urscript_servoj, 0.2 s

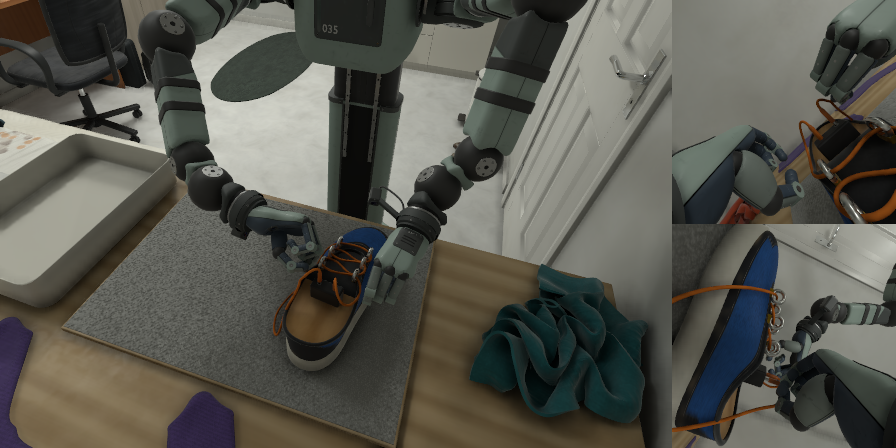R joints 84 13 51 61 -34 -22 -142, 619 93 134, 70 59 -40, -52 81 27, 0, tips 10 39 91, 18 33 85, 5 36 62, -8 34 55. L joints 114 21 6 101 -32 45 -39, 623 188 115, 52 -21 -83, -84 7 -54, 7, tips 15 -25 91, 15 -53 92, 6 -36 62, -8 -34 55. Torso joints 742. Base. Camera 939 224 582, -68 -19 -71, -30 95 3
servoj([1.4699, 0.2196, 0.8888, 1.0672, -0.6005, -0.3830, -2.4759]) # right
rq_move(255) # right
set_thumb([0.010, 0.039, 0.091]) # right
set_index([0.018, 0.033, 0.085]) # right
set_middle([0.005, 0.036, 0.062]) # right
set_ring([-0.008, 0.034, 0.055]) # right
servoj([1.9938, 0.3605, 0.0968, 1.7590, -0.5638, 0.7839, -0.6893]) # left
rq_move(233) # left
set_thumb([0.015, -0.025, 0.091]) # left
set_index([0.015, -0.053, 0.092]) # left
set_middle([0.006, -0.036, 0.062]) # left
set_ring([-0.008, -0.034, 0.055]) # left
set_torso([0.742])
set_base([0.000, 0.000, 0.0000])

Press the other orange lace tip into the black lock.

rq_move(253) # right
set_thumb([0.014, 0.037, 0.091]) # right
set_index([0.016, 0.042, 0.092]) # right
set_ring([-0.008, 0.034, 0.054]) # right
servoj([1.9934, 0.3605, 0.0967, 1.7588, -0.5646, 0.7843, -0.6898]) # left
rq_move(232) # left
set_thumb([0.015, -0.025, 0.090]) # left
set_middle([0.006, -0.036, 0.061]) # left
set_base([0.000, 0.000, -0.0007])
